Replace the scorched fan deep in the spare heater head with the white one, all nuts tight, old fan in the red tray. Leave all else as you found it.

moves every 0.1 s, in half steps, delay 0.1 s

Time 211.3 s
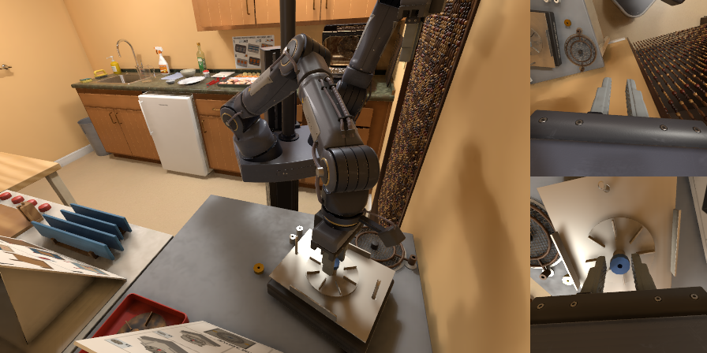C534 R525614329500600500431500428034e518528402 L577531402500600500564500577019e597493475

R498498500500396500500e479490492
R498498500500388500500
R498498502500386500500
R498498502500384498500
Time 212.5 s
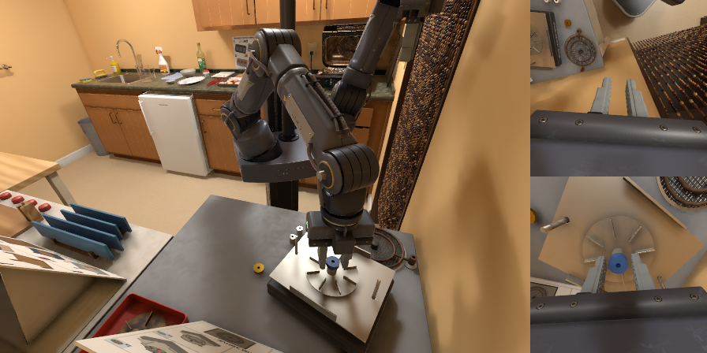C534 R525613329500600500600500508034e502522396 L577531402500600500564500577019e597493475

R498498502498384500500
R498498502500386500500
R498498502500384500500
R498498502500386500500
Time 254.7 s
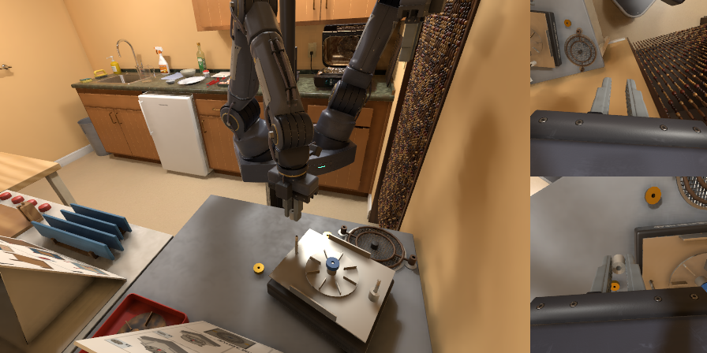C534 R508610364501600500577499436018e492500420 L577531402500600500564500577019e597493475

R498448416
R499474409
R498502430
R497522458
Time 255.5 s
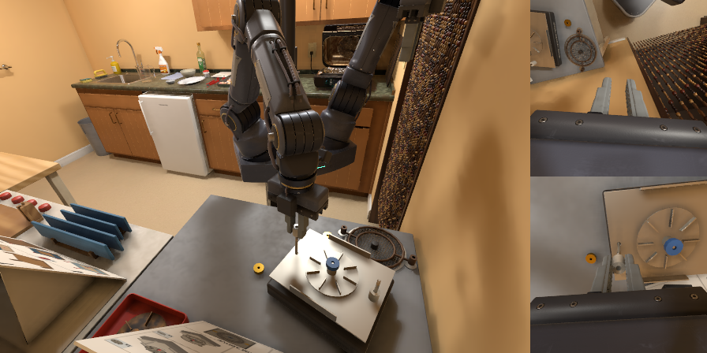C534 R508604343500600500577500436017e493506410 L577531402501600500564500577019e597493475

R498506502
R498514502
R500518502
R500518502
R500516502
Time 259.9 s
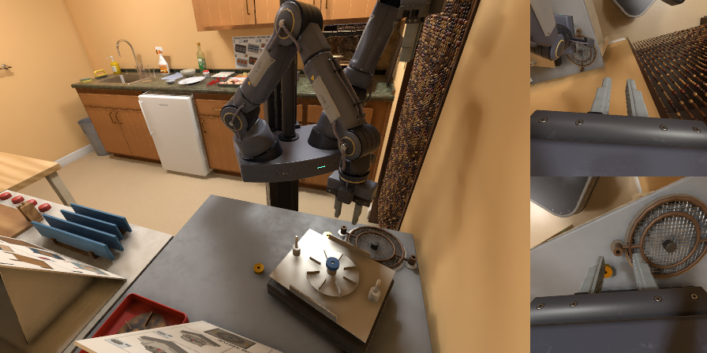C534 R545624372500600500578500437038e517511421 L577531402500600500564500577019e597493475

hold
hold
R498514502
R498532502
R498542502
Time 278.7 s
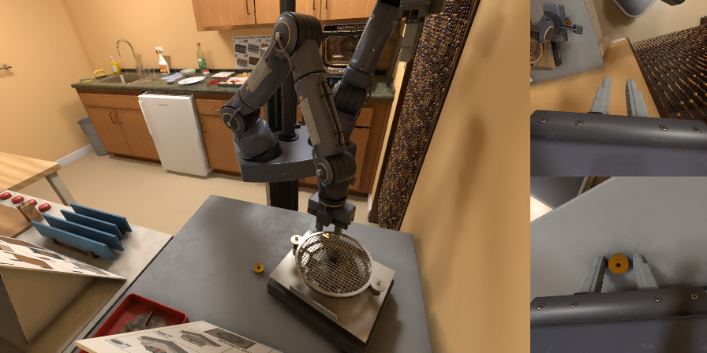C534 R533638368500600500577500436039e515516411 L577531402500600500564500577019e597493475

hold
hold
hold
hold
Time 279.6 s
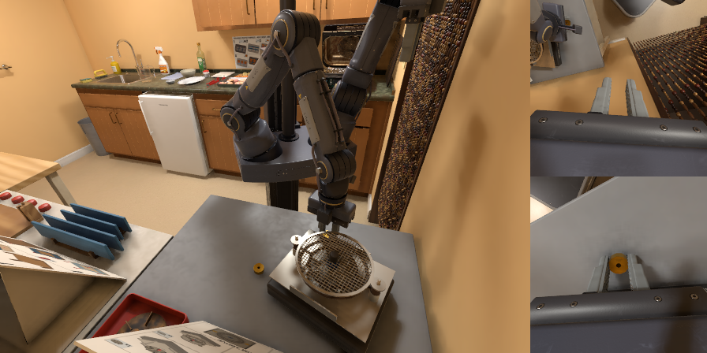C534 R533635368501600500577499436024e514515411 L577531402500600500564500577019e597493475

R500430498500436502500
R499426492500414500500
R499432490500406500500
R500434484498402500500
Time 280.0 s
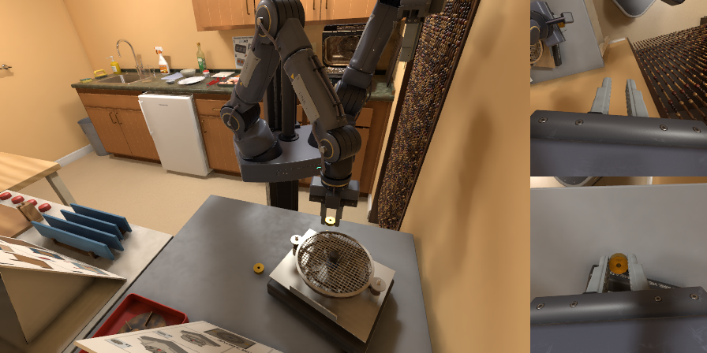C534 R533620367501600500598499478024e505508415 L577531402500600500564500577019e597493475

R501436478498402500500
R504444465500402502500
R507452455500400502500
R508462447500402500500e482518466
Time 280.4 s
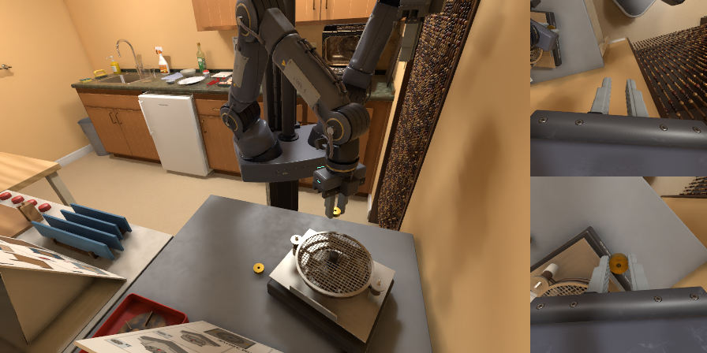C534 R534608360500600500588500548024e495505413 L577531402500600500564500577019e597493475

R509470443500402500500
R509478441500402500500
R509484439500402500500
R510486434498400500500
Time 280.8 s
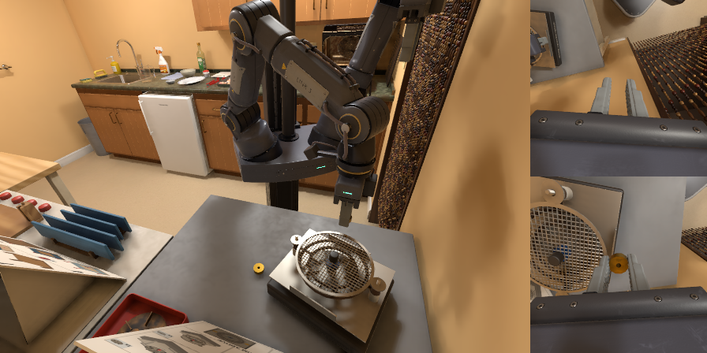C534 R536602348500600500535500594024e491509405 L577531402500600499564500577019e597493475

R510488434498400500500
R511490436500402500500
R509490437500400500500
R509492437498402498500
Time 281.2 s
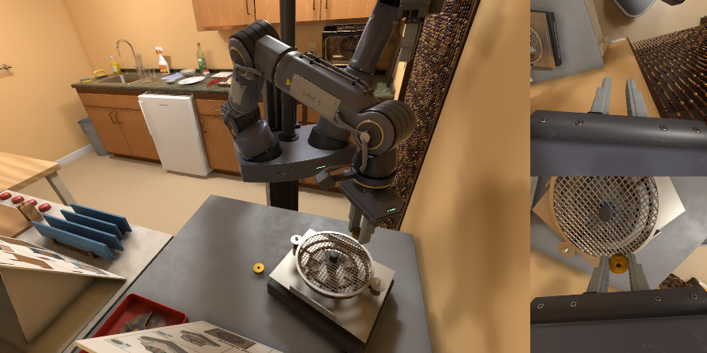C534 R538600334500600501464499593024e491519394 L577531402501600499564500577019e597493475

R510494434498402498500
R510498434498400500500
R509504439498406500500
R507516455498428500500
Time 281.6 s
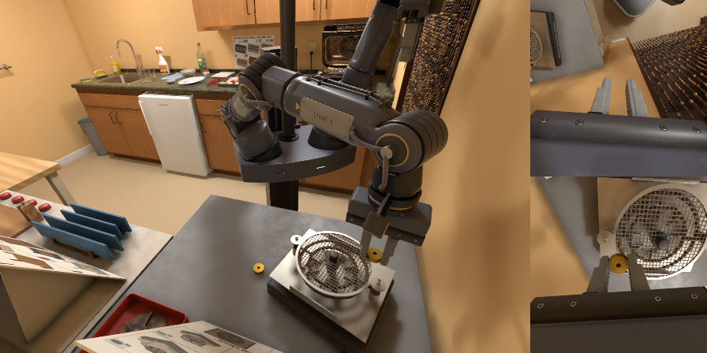C534 R541599320500600500411500546024e495534386 L577531402501600500564500577019e597493475

R503528473500452500500
R501522488500476500500
hold
hold
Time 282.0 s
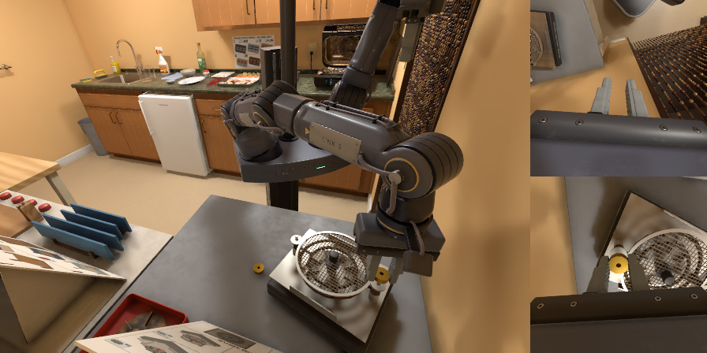C534 R542604314500600500402500518024e501547382 L577531402500600500564500577019e597493475

hold
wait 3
R498496504
hold
hold
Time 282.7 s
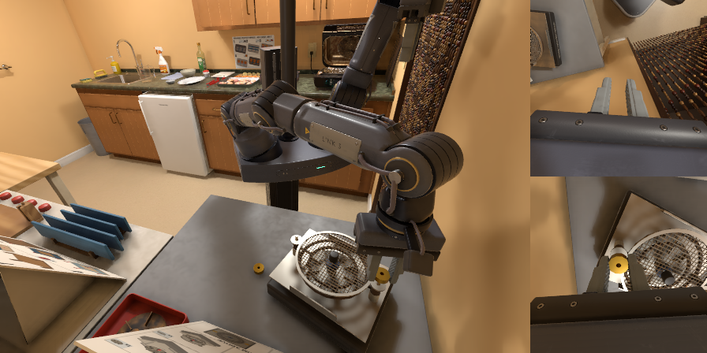C534 R542604314500600500402500518024e501547382 L577531402500600500564500577019e597493475

hold
R498506504
R498514504
R496518502
R498516502
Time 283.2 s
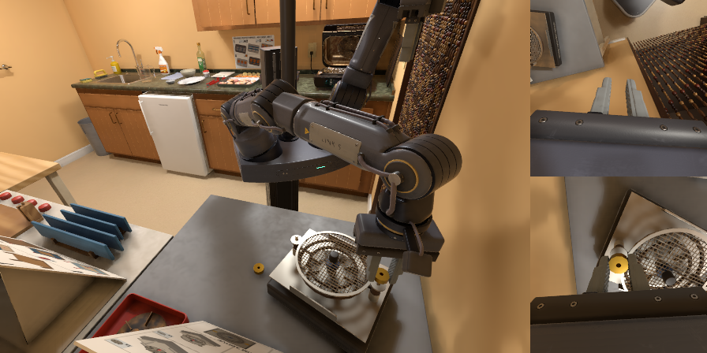C534 R542605315500600500402500518024e501546382 L577531402500600500564500577019e597493475

hold
hold
hold
R498500504500540500500
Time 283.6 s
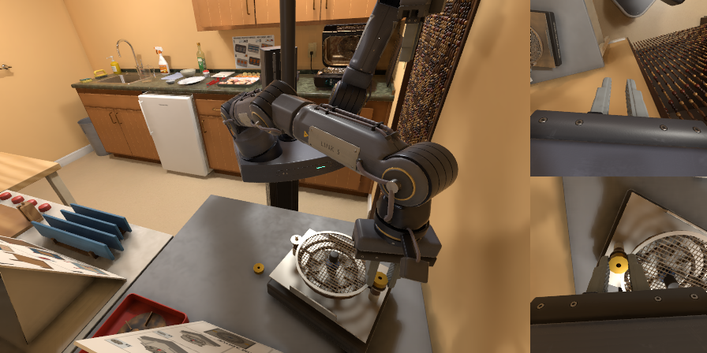C534 R542607314500600500402500518024e500547381 L577531402500600500564500577019e597493475

R498500504500582500500
R498500504500604500500
R498500504500610500500
R498500504500616500500
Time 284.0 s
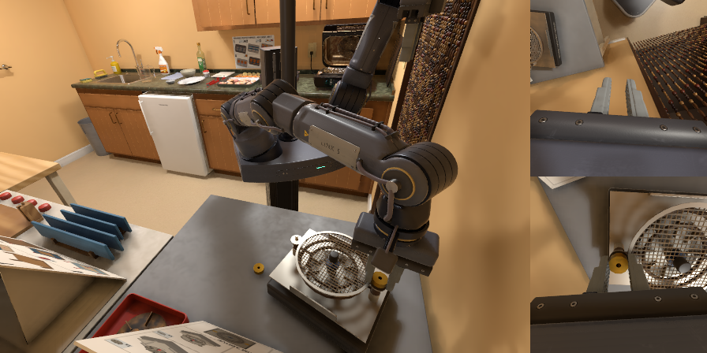C534 R542607314500600500421500561024e501546382 L577531402500600500564500577019e597493475

R498500504500614500500
R498500504500614500500
R498500504500614498500
R498500504500616498500
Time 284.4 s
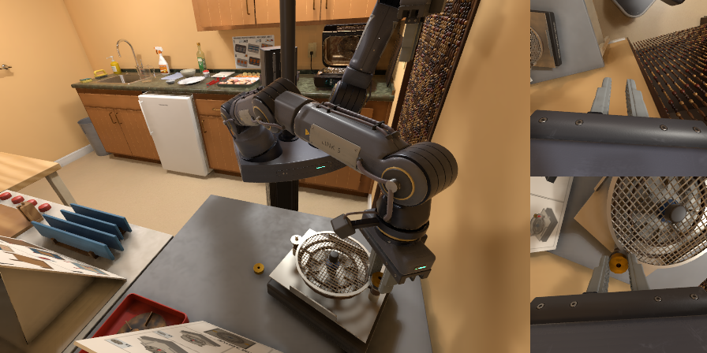C534 R541607314500600500492500600024e502545382 L577531402500600500564500577019e597493475

R498500504500614500500
R498500504500614500500
R498500504500616500500
R498498502500614500500
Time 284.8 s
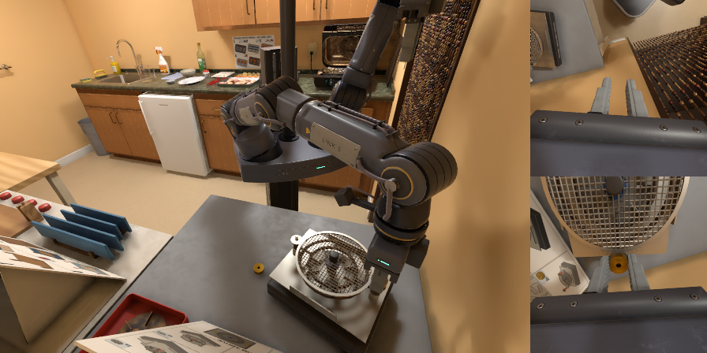C534 R542608314500600500569500572024e503544383 L577531402500600500564500577019e597493475

R498498502500616498500
R498498502500616498500
R498498502500614498500
R498498502500614498500
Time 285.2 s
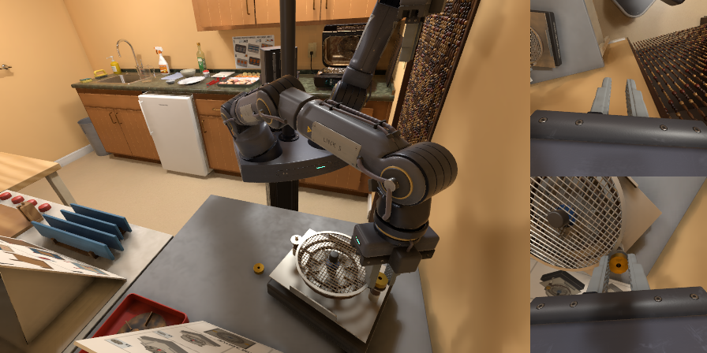C534 R542608315500600500600500497024e504544384 L577531402500600500564500577019e597493475

R498498502500614498500
R498498502500614498500
R498498502500614498500
R498498502500618498500
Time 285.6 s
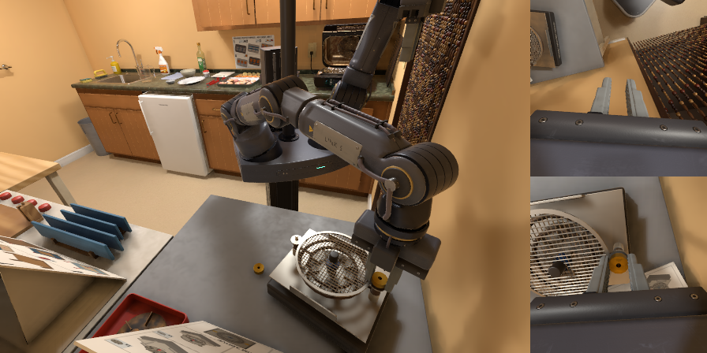C534 R542608314500600500566500425024e505544384 L577531402500600500564500577019e597493475

R498498502500616498500
R498498502500616498500
R498498502500614498500
R498498502500608498500
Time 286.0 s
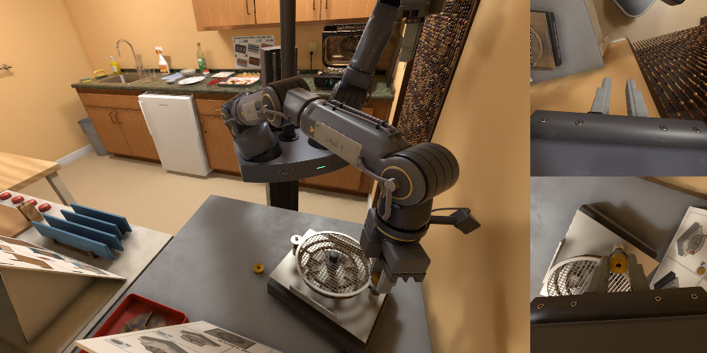C534 R542608314500600500487500401024e506545385 L577531402500600500564500577019e597493475

R498498502500598500500
R498498502500562500500
hold
R498498504500504500500
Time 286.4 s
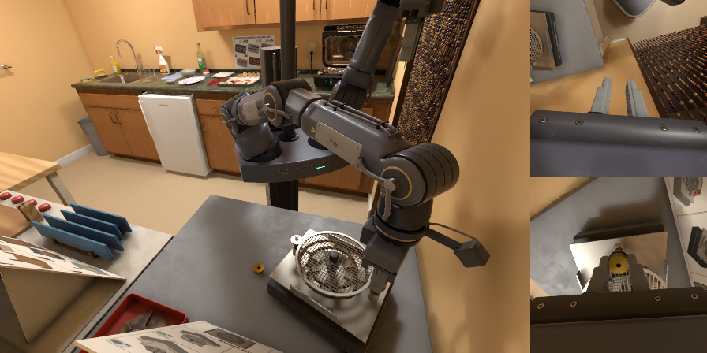C534 R542608314500600500430500429024e507545385 L577531402500600500564500577019e597493475

hold
hold
R498498504500500500510
hold
hold
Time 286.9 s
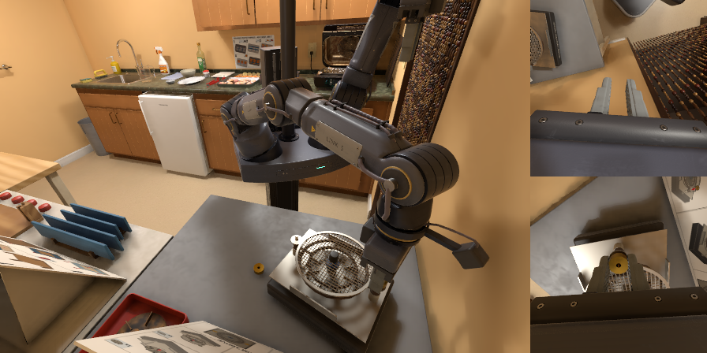C534 R542608314500600500429500430024e507545385 L577531402500600500564500577019e597493475

hold
R498498502
hold
R498500502500494500500
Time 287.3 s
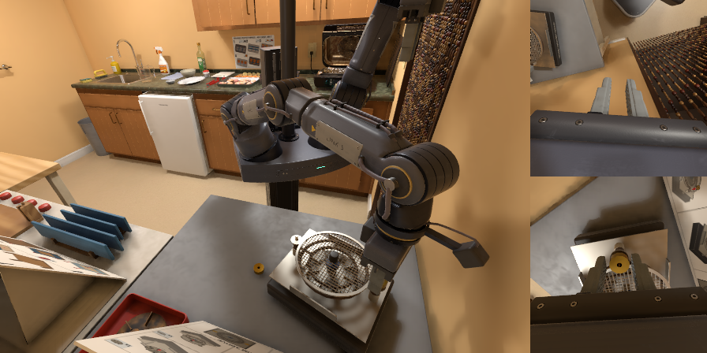C534 R542608315500600500429500430034e507545385 L577531402500600500564500577019e597493475

R498500502500460500500
R496498502500420500500
R496498502500396500500
R498498502498390500500
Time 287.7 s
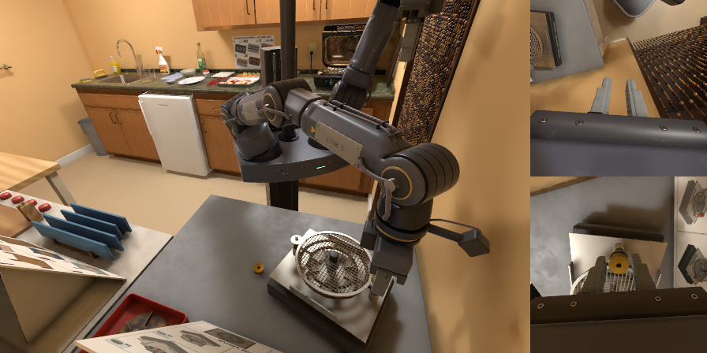C534 R542608314500600500461500408034e507545385 L577531402500600500564500577019e597493475

R498498502500388500500
R498498502500386500500
R496498502500386500500
R498498504500384500500
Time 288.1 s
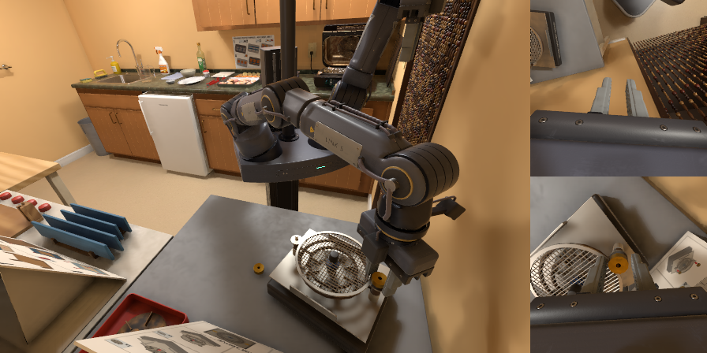C534 R542608314500600500540500408034e506545385 L577531402500600500564500577019e597493475

R498498502500384500500
R498498502500386500500
R498498502500386500500
R498498504500386500500
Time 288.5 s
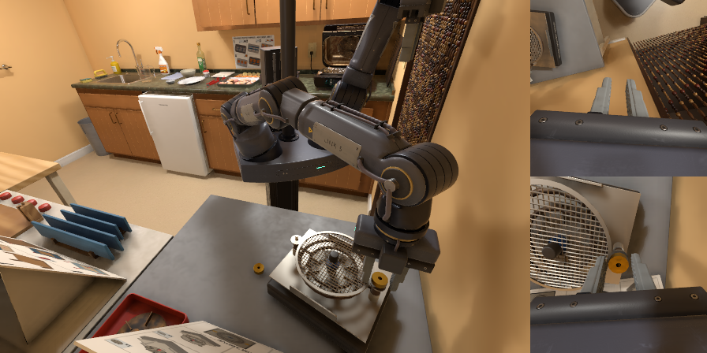C534 R542607314500600500595500468034e505545384 L577531402500600500564500577019e597493475

R498498502500384500500
R498498502500384500500
R498500502500386500500
R496500504498384500500
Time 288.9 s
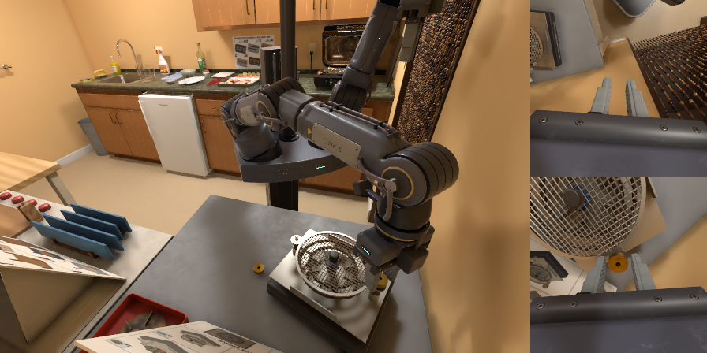C534 R542607314500600500587500549034e504545383 L577531402500600500564500577019e597493475

R498498504498386500500
R498496502498386500500
R498500502500386502500
R498500502500384502500
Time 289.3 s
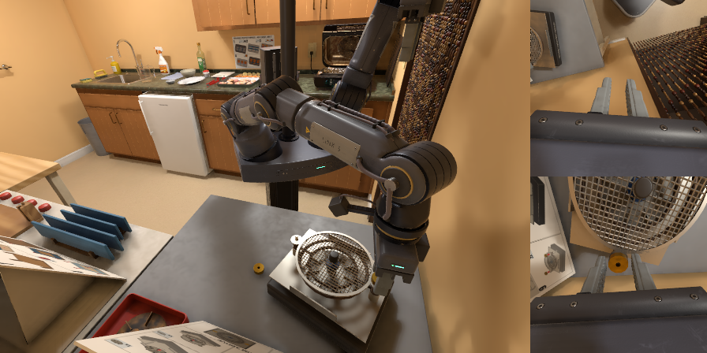C534 R542607314500600499523500597034e502544383 L577531402500600500564500577019e597493475

R498498502500384500500
R498496502500384500500
R496498502500382500500
R498500504500386500500
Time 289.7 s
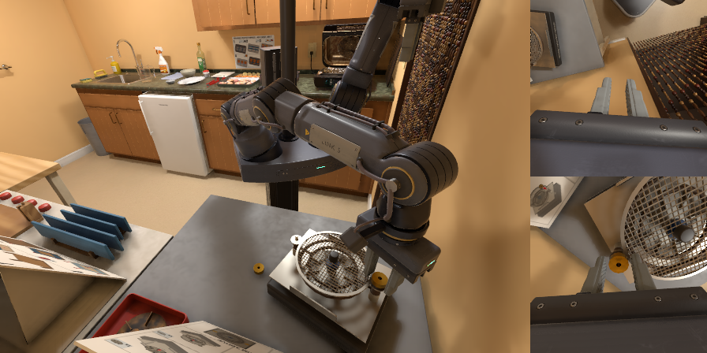C534 R542607314500600500442500582034e502546382 L577531402500600500564500577019e597493475

R498498502498392500500
R498498502498402500500
R498498502500440500500
hold
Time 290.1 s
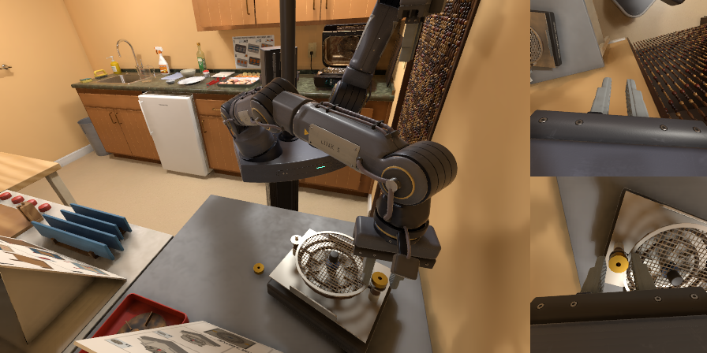C534 R542607315500600500403500523034e501545382 L577531402500600500564500577019e597493475

R498498502500496500500
R498498502500500500466
hold
hold
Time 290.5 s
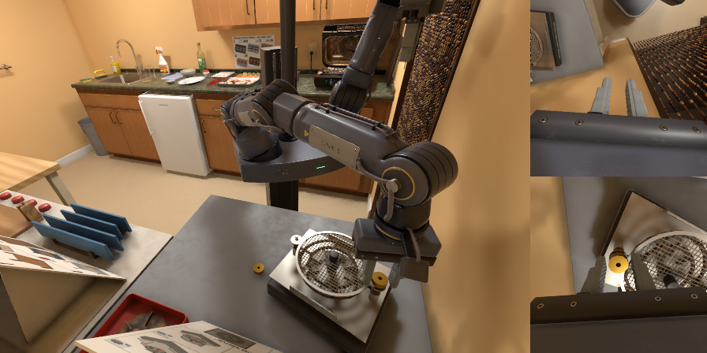C534 R541607314500600500402500518034e501546382 L577531402500600500564500577019e597493475

hold
hold
hold
R498498502500506500500
R498498502500536500500
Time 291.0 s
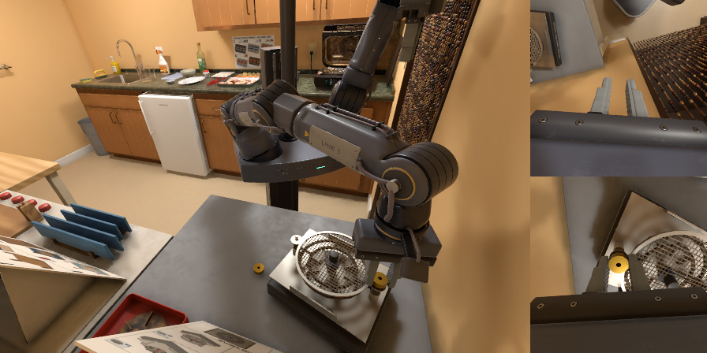C534 R542607314500600500402500519025e501546382 L577531402500600500564500577019e597493475

R498498502498570500500
R498498502498596500500
R498498504500608498500
R498498504500614498500
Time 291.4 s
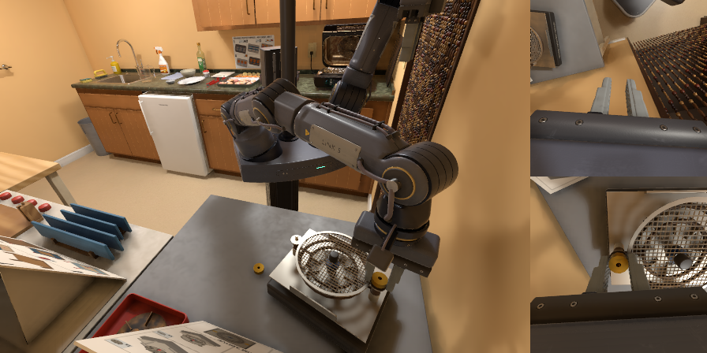C534 R542607314500600500424500566025e501546382 L577531402500600500564500577019e597493475

R498498502500616500500
R498498502500614500500
R498498502500614500500
R498498502500614498500
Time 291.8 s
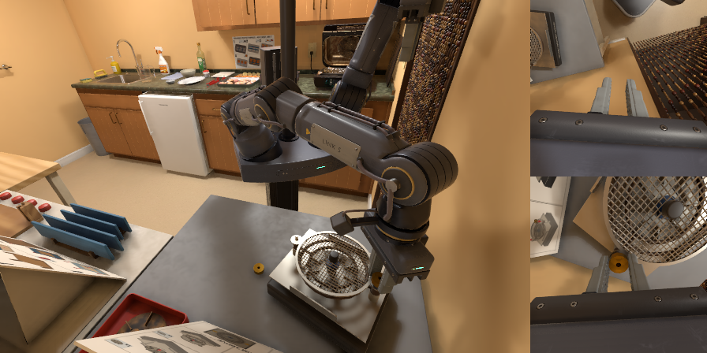C534 R542607314500600500499500600025e502545383 L577531402500600500564500577019e597493475

R498498502500614500500
R498498502500616500500
R498498502500614500500
R498498502500616498500
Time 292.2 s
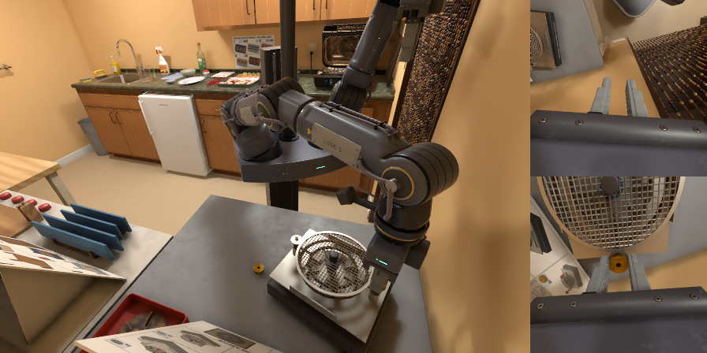C534 R542608314500600500572500569025e504545383 L577531402500600500564500577019e597493475

R498498502500618498500
R498498502500616500500
R498498502500616500500
R498498502500616498500
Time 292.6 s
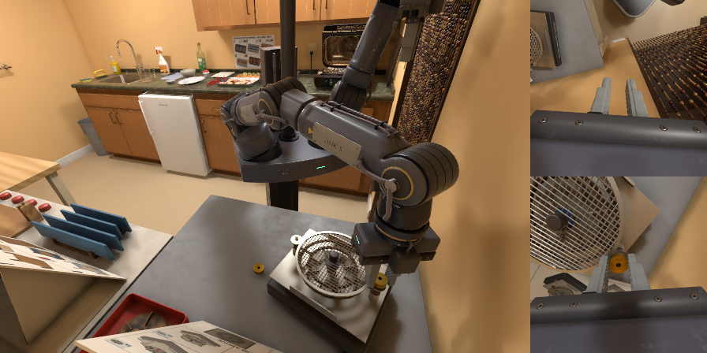C534 R542608314500600500600500491025e505545384 L577531402500600500564500577019e597493475

R498498502500612500500
R498498502500616500500
R498498502498616500500
R498498502498616500500
